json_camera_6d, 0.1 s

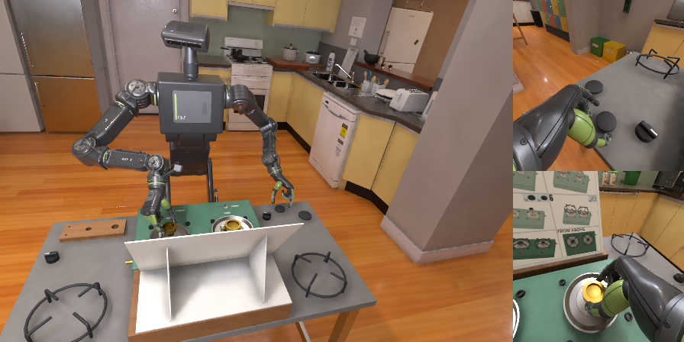R -306 192 975, 36 89 29, -38 42 -82, 30, tips 17 11 124, 15 67 126, 7 45 63, -10 43 56, -22 42 51. L 116 146 1314, -24 96 -17, -96 -21 16, 41, tips 15 -8 124, 15 -85 126, 6 -44 74, -10 -40 66, -21 -39 59. Camera 799, 11 -86 -50
{"right": {"position": [-0.306, 0.192, 0.975], "rotation": [0.853, -0.187, -0.487, -0.378, 0.422, -0.824], "gripper": 0.030, "thumb": [0.017, 0.011, 0.124], "index": [0.015, 0.067, 0.126], "middle": [0.007, 0.045, 0.063], "ring": [-0.010, 0.043, 0.056], "little": [-0.022, 0.042, 0.051]}, "left": {"position": [0.116, 0.146, 1.314], "rotation": [-0.117, -0.201, -0.973, -0.965, -0.210, 0.159], "gripper": 0.041, "thumb": [0.015, -0.008, 0.124], "index": [0.015, -0.085, 0.126], "middle": [0.006, -0.044, 0.074], "ring": [-0.010, -0.040, 0.066], "little": [-0.021, -0.039, 0.059]}}

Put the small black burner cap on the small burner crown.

{"right": {"position": [-0.306, 0.191, 0.974], "rotation": [0.853, -0.188, -0.487, -0.378, 0.422, -0.824], "gripper": 0.015, "thumb": [0.018, 0.027, 0.122], "index": [0.017, 0.051, 0.122], "middle": [0.007, 0.045, 0.063], "ring": [-0.010, 0.043, 0.056], "little": [-0.022, 0.042, 0.051]}, "left": {"position": [0.112, 0.158, 1.313], "rotation": [-0.116, -0.202, -0.972, -0.964, -0.211, 0.159], "gripper": 0.036, "thumb": [0.015, -0.011, 0.124], "index": [0.015, -0.083, 0.126], "middle": [0.006, -0.044, 0.074], "ring": [-0.010, -0.040, 0.067], "little": [-0.021, -0.039, 0.060]}}
